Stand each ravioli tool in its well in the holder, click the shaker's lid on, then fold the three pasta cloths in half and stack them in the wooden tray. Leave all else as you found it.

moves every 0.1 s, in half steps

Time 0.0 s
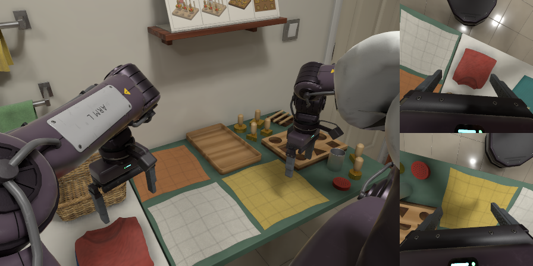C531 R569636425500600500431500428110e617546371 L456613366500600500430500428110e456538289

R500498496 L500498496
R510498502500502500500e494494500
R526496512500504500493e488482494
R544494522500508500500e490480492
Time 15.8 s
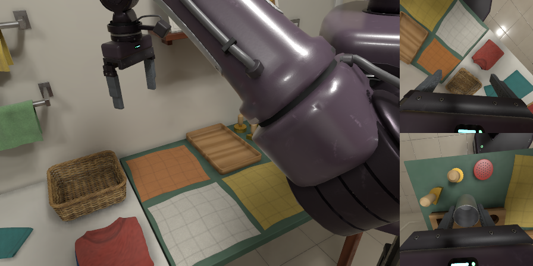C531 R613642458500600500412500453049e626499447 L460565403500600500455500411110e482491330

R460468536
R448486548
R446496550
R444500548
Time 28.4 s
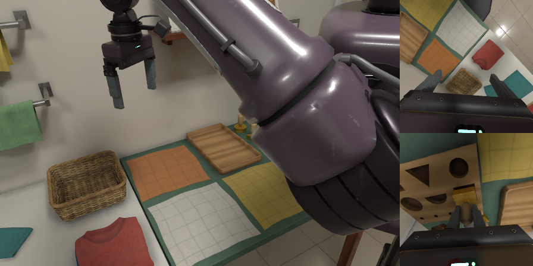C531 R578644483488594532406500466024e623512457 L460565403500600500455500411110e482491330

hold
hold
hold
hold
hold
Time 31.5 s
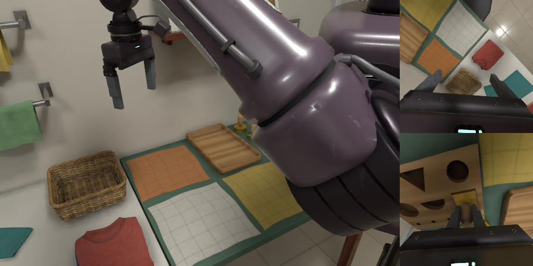C531 R577650483488594532406500466024e622517460 L460565403500600500455500411110e482491330

hold
hold
hold
hold
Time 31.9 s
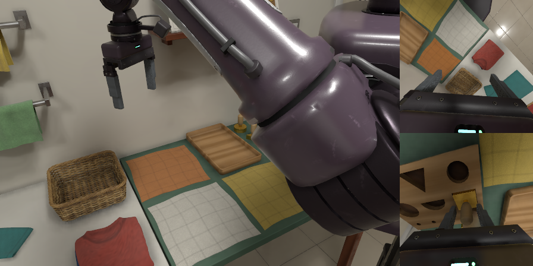C531 R578650483488594532406500466046e622517460 L460565403500600500455500411110e482491330

hold
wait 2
R502480494
R506458490
R512438490500496498500
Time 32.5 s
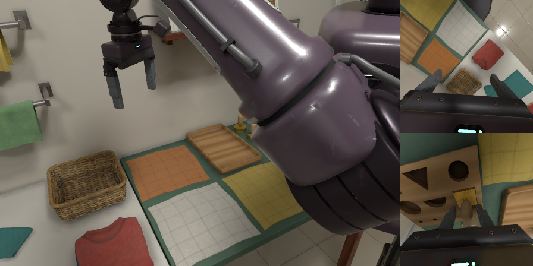C531 R578648482488594532406500466046e623513457 L460565403500600500455500411110e482491330

R514432498500488498497
R516456520498478494500
R518488540494470492500
R518504552492466492500
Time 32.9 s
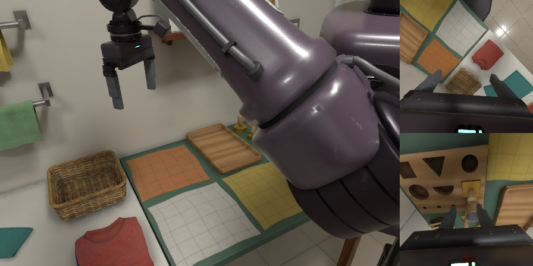C531 R581637486488595528413503451043e624504452 L460565402500600500455500411110e482491330

R520506554492464492500
R520504550494464492500
R520502548494466492497
R520502548494466490500
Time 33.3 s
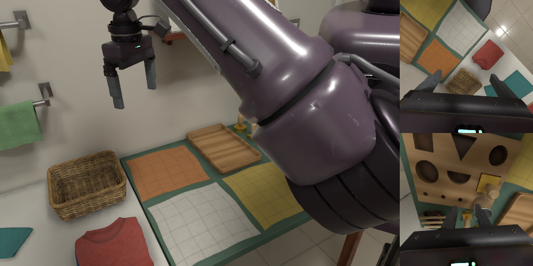C531 R586639498487597519429505429040e622506455 L460565403500600500455500411110e482491330

R520502548494466490500
R520502550494466492500
R520504550494464492496
R520504550494464490500
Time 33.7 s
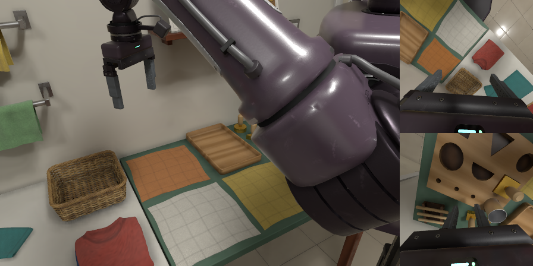C531 R590640510490599511452505413036e618511459 L460565403500600500455500411110e482491330

R520502550496466490500
R522500548496466492500
R522502548494464492497
R520502552494464490500
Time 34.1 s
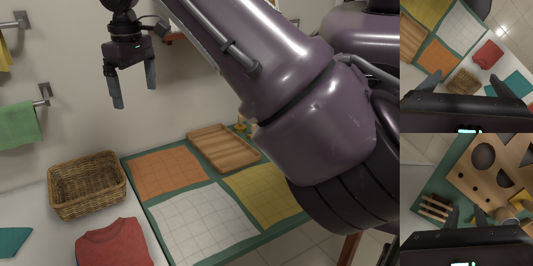C531 R594640522495600504477503403033e614518464 L460565403500600500455500411110e482491330

R520504550496466490500
R516506538498468486500
R510506526504470480500
R504506516508472476500
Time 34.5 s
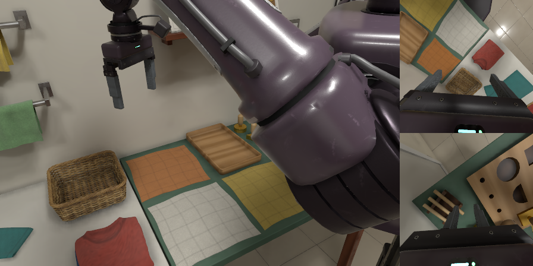C531 R597642531503600502500502400033e611529469 L460565403500600500455500411110e482491330

R500506512510472476497
R502506512510474476500
R504504514510474476500
R506504510508474476500
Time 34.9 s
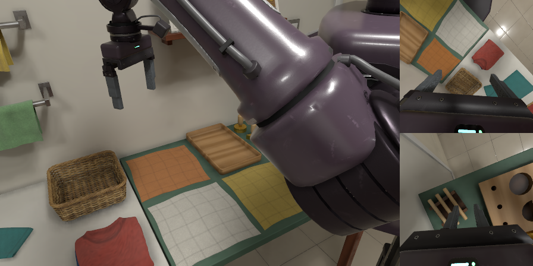C531 R597645536522597512524507403032e612542469 L460565403500600500455500411110e482490329

R500504510508472476496
R496504512510472476500
R496504514510474476500
R496504516510474476500
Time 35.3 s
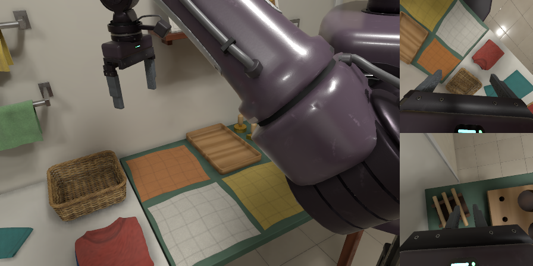C531 R597646539534591522542506410028e611552468 L460565403500600500455500411110e482491330

R498504516510474476500
R500504516510472476500
R498504514510474478500
R498502512508480482500
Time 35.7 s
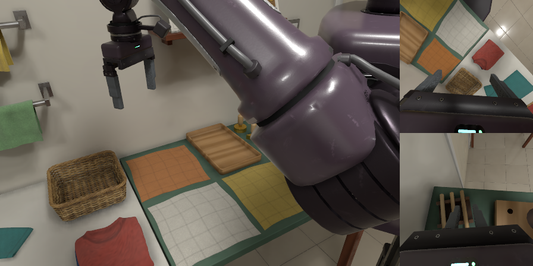C531 R596648543545581538563502422028e610556467 L460565403500600500455500411110e482491330

R498502508506484486500
hold
hold
hold
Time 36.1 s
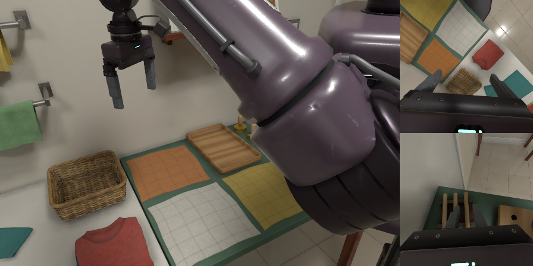C531 R595649545547577543568500427028e609557467 L460565403500600500455500411110e482490330

hold
hold
hold
R502496496
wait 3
R502498496500500500496
R502504496
R502508498502500500493
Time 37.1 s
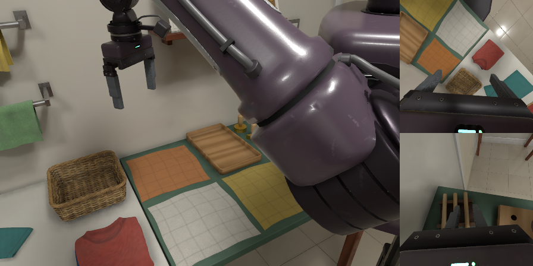C531 R595649545547577543568500427028e609558467 L460565403500600500455500411110e482490330

R504508498
R504506498
R504508498
R502508498
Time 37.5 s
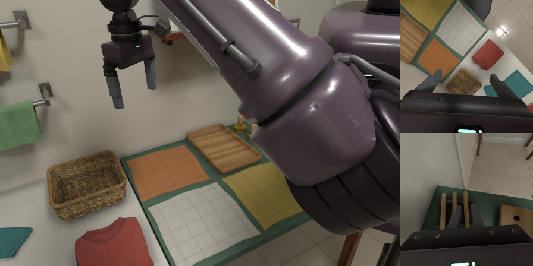C531 R596652545547577544568500427021e609559467 L460565403500600500455500411110e482490330

R502508498
R502508498
R504508498
R504508498
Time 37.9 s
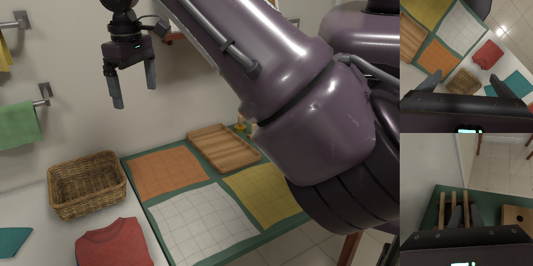C531 R596654546547577544568500427021e609561466 L460565403500600500455500411110e482491330

R502508496
R500508496
R500508496
R502508498
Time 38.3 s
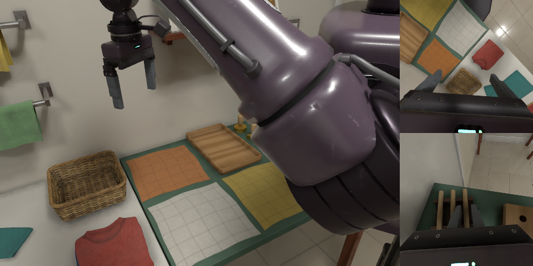C531 R596657545547577544568500427021e608563466 L460565403500600500455500411110e482490330

R502508498
R500508496
R500504496
R502500496
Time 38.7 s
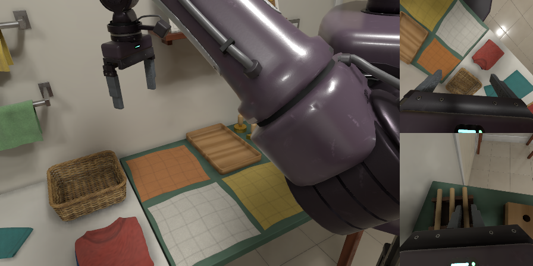C531 R596659546547577544568500427021e607564466 L460565403500600500455500411110e482491330

hold
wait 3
R502496498500500500479
hold
hold
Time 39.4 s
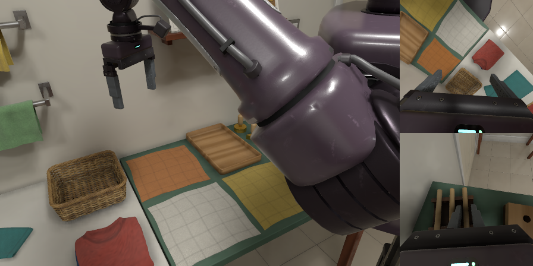C531 R596659546547577544568500427021e607564466 L460565403500600500455500411110e482490330

hold
hold
hold
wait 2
R500480496
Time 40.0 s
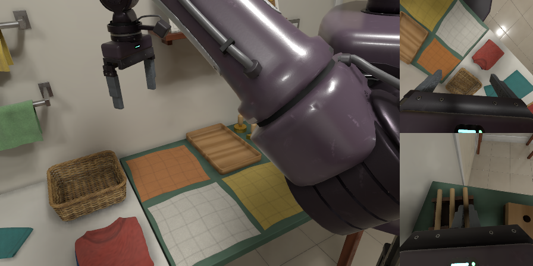C531 R596659546547577544568500427011e607564466 L460565403500600500455500411110e482491330

R500462494502502500500
R500452488502508508500
R500452482500512518500
R498462476500516524500
